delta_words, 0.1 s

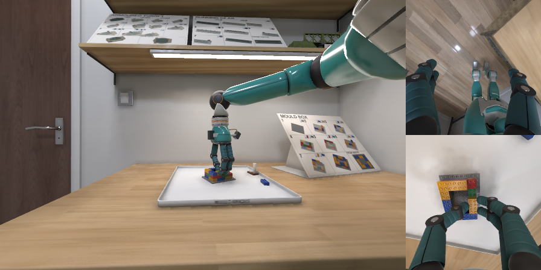R 61 116 466, 1 100 -1, 44 -1 -90, 13, tips 0 -16 146, 12 14 147, -12 14 147. L -377 -57 59, 0 100 0, 70 0 72, 126, tips 0 75 145, 12 -74 147, -12 -74 147. Base. Head -46 0. Camera 162, 0 0 100, 100 0 0

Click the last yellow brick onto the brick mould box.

R open 4t500497500i500502500m500502500 B500500500 E501500
